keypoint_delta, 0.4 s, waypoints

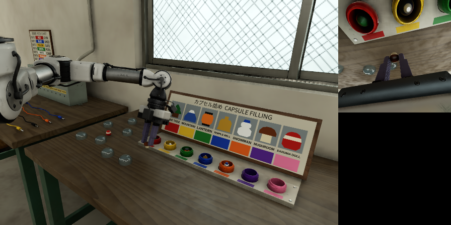R -71 357 712, -22 93 -29, 80 0 -60, 22. Base. Camera 416, 1 33 94, 100 -2 0

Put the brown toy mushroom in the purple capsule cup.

R621474430522510524515510529 B500500500
